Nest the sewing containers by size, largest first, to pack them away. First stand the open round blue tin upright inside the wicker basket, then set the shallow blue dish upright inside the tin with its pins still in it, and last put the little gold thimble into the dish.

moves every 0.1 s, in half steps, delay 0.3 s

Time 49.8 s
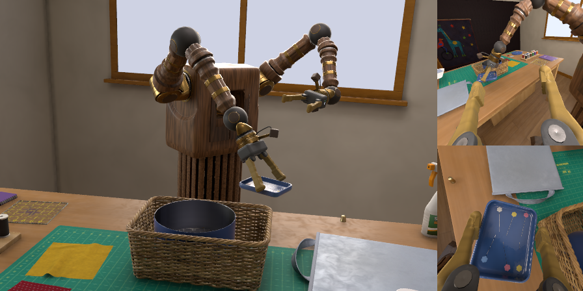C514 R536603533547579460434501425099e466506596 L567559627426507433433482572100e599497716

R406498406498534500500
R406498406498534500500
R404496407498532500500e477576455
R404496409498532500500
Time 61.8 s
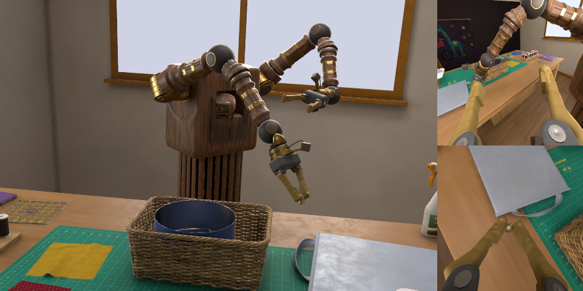C514 R559613533541577450422501438012e496519605 L567559627426507433433482572100e599497716

R389466433500520502500e419522439
R387470431500520500500e421530441
R387474431500520500500e421538443
R385480430500520502500e423546444
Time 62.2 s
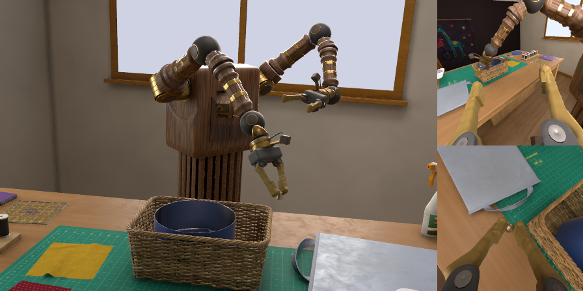C514 R539605519533578446414501449012e481512598 L567559626426507433433482572100e599497715

R385484430500520502500e427556444
R385488428500518502500e432562449
R385494428500518500500e437570452
R385496430500518500500
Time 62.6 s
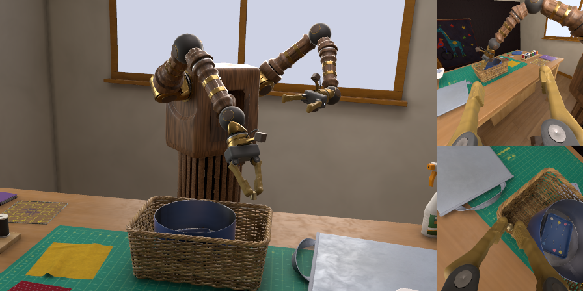C514 R520601506526578443409501459012e467513592 L567559626426507433433482572100e599497715

R387498431500518500500
R392500437498518502500
R414516452498514502500
R439534470
